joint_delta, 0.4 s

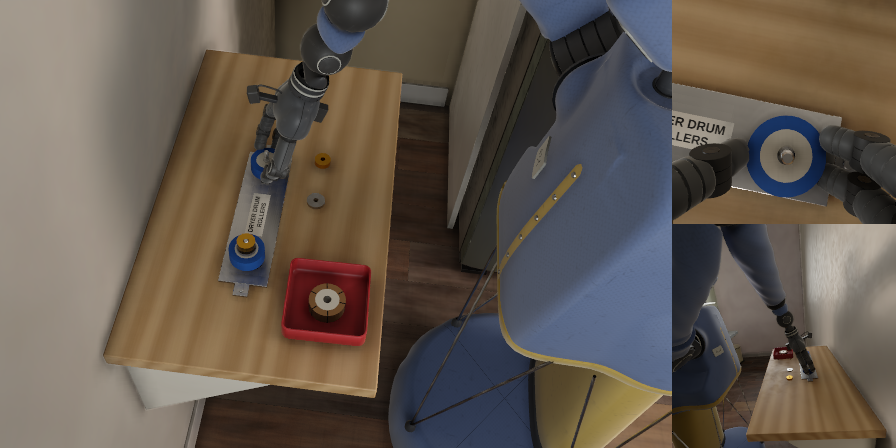R joints 132 28 -117 136 -62 2 -85, 602 -64 46, 33 6 -94, 16 -99 0, 48, tips 0 -36 176, 15 35 178, -15 35 178. Torso joints 508. Base. Camera 436 722 968, 3 -59 -81, -99 -13 6

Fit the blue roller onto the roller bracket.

R499501499500501500500509t500495500i500505500m500505500 B500500500
